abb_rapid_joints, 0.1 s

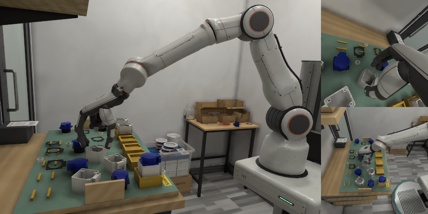R joints 28 22 98 -27 28 22, 655 -328 87, 0 0 -100, 75 -66 0, 69, tips 21 21 177, 34 111 179, 9 112 178, -14 57 94, -30 55 85. Torso joints 471. Base. Camera 835 445 380, -48 -85 -19, -87 48 5
MoveAbsJ [28.0,22.3,98.3,-27.0,28.4,21.9], vmax, fine, tool0;
g_MoveTo 68.6;
Set_thumb [21.2,21.4,176.9];
Set_index [33.8,110.7,178.6];
Set_middle [9.0,112.0,178.4];
Set_ring [-14.4,56.9,93.8];
Set_little [-30.1,55.4,84.7];
Set_torso [470.7];
Set_base [0.0,0.0,0.0];

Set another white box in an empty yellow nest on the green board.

MoveAbsJ [28.0,23.5,99.4,-28.2,25.9,24.6], vmax, fine, tool0;
g_MoveTo 68.9;
Set_thumb [21.2,21.2,176.9];
Set_index [33.8,110.8,178.6];
Set_middle [9.0,111.9,178.4];
Set_ring [-13.7,56.3,93.4];
Set_little [-29.6,55.4,85.0];
